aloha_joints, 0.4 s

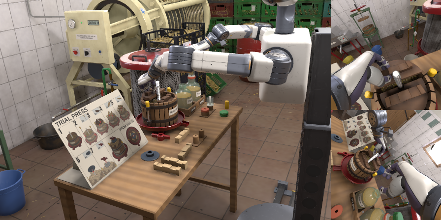R joints 91 74 -81 131 -116 52 -153, 508 -215 1087, 34 1 -94, 76 59 28, 32, tips 15 23 125, 24 70 125, 7 70 125, -10 40 66, -22 39 59. L joints 100 18 -112 78 69 -36 78, 691 -30 990, 4 -35 -93, -99 10 -8, 19, tips 15 -29 124, 24 -62 125, 6 -63 125, -10 -42 56, -22 -42 51. Torso joints 699. Base. Camera 25 1417 1530, 35 -86 -38, -93 -35 -7
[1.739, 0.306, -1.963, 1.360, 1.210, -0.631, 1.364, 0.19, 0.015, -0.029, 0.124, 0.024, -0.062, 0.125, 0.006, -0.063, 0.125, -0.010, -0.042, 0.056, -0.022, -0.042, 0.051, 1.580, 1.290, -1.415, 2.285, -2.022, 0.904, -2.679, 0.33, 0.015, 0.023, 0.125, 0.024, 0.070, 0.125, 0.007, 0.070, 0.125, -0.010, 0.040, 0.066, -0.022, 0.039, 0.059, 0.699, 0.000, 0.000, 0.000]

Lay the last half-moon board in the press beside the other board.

[1.690, 0.300, -1.981, 1.352, 1.155, -0.606, 1.406, 0.04, 0.018, -0.050, 0.117, 0.022, -0.051, 0.121, 0.006, -0.053, 0.122, -0.010, -0.042, 0.056, -0.021, -0.042, 0.051, 1.580, 1.290, -1.415, 2.287, -2.024, 0.904, -2.677, 0.34, 0.016, 0.023, 0.125, 0.024, 0.070, 0.125, 0.006, 0.070, 0.125, -0.010, 0.040, 0.065, -0.021, 0.039, 0.059, 0.699, 0.000, 0.000, 0.000]
